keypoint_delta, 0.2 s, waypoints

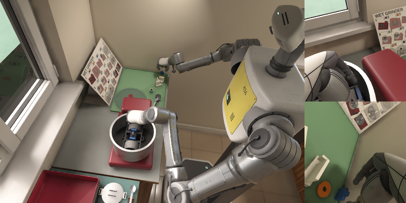R 167 1041 1238, 12 91 39, -95 -1 30, 23, tips 14 23 134, 17 79 136, 7 47 80, -11 43 71. L -18 890 635, 4 92 39, 100 -1 -10, 22, tips 14 -24 134, 16 -78 135, 7 -47 80, -11 -43 71. Base. Camera 1101, 6 76 65, 100 -8 0

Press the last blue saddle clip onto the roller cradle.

R500518500500500500500500500t500499500i500500500m500500500r500500499 L500500500504499500495499501t500500500i500500500m500500500r500500500 B500500500
